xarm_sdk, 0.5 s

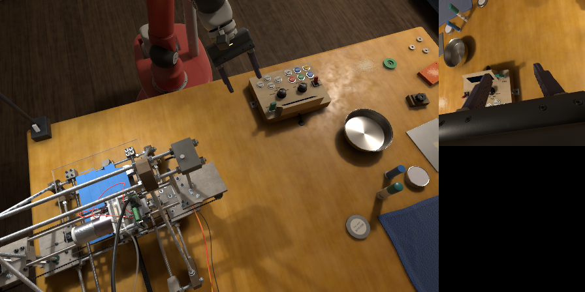R 504 169 203, 61 24 -75, 9 -97 -24, 72. Camera 928 -44 833, -38 13 -91, 31 95 1
arm.set_servo_cartesian([503.9, 169.0, 203.2, -162.1, -37.7, -6.1])
arm.set_gripper_position(556)

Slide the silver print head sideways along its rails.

arm.set_servo_cartesian([518.7, 45.1, 227.3, -166.7, -46.6, -4.0])
arm.set_gripper_position(688)
